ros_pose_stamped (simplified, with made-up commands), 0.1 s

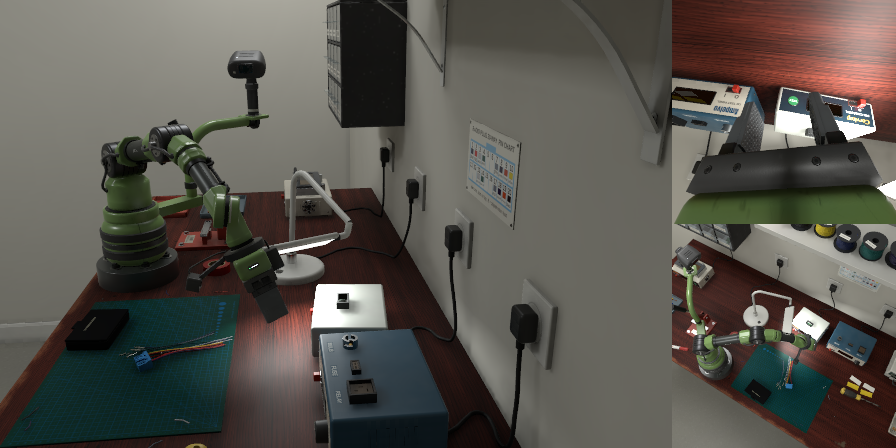R 492 -51 94, 37 16 -91, -79 57 -22, 56. Camera 1152 -668 543, -61 73 -32, 77 64 -2
pose: {position: {x: 0.4924, y: -0.0507, z: 0.0939}, orientation: {x: -0.463, y: 0.862, z: -0.018, w: 0.206}}
gripper: {position: 0.0559}

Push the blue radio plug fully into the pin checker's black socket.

pose: {position: {x: 0.4463, y: -0.1128, z: 0.0809}, orientation: {x: -0.493, y: 0.861, z: -0.125, w: 0.015}}
gripper: {position: 0.0529}
